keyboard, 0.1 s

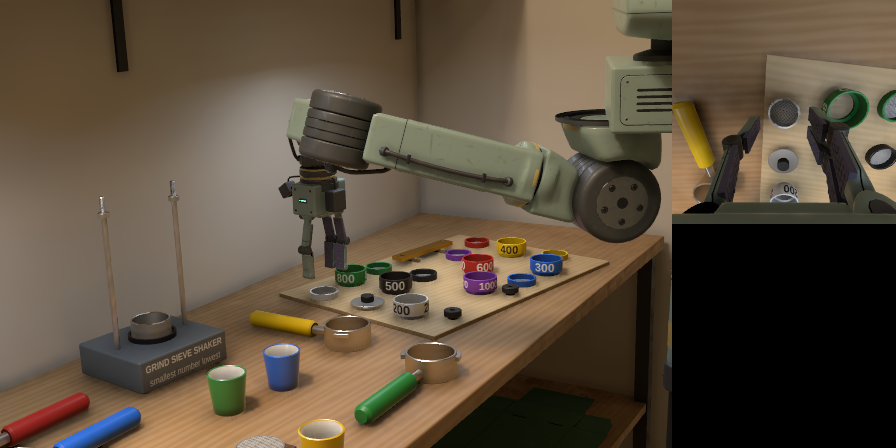R -45 442 1567, -1 100 0, 64 1 77, 61. Base. Camera 509, -1 23 97, 100 5 0

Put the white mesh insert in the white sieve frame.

> f6 s1
